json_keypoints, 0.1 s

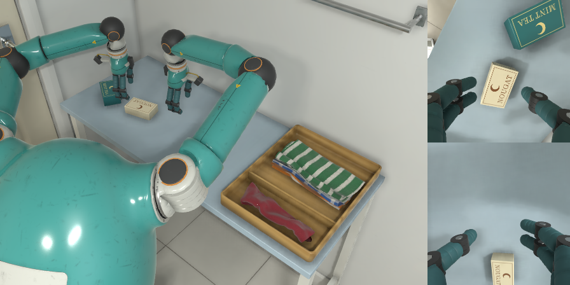R 567 -95 111, 14 -1 -99, -97 21 -14, 59, tips 0 -39 146, 12 37 147, -12 37 147. L 596 105 111, 15 0 -99, 99 6 15, 60, tips 0 40 146, 12 -38 147, -12 -38 147. Base. Camera -498 -439 966, 72 16 -68, 23 -97 1
{"right": {"points": [550.2, -92.9, 229.7, 605.4, -102.8, 116.6, 529.2, -86.5, 105.3], "thumb": [0.0, -38.7, 146.0], "index": [11.5, 37.2, 147.0], "middle": [-11.5, 37.2, 146.9]}, "left": {"points": [578.2, 105.6, 229.5, 635.4, 107.5, 116.6, 556.0, 102.9, 104.9], "thumb": [0.0, 39.6, 145.8], "index": [11.5, -37.8, 146.8], "middle": [-11.5, -37.9, 146.7]}, "base": [0.0, 0.0, 0.000]}

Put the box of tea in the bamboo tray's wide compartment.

{"right": {"points": [554.5, -85.5, 229.9, 628.9, -111.8, 119.3, 511.0, -66.3, 102.6], "thumb": [0.0, -65.7, 146.0], "index": [11.5, 65.2, 147.0], "middle": [-11.5, 65.2, 146.9]}, "left": {"points": [590.3, 118.8, 227.8, 668.6, 126.4, 116.9, 542.8, 111.4, 100.6], "thumb": [0.0, 64.6, 145.9], "index": [11.5, -65.8, 146.8], "middle": [-11.5, -65.9, 146.7]}, "base": [-0.1, -0.2, 0.000]}
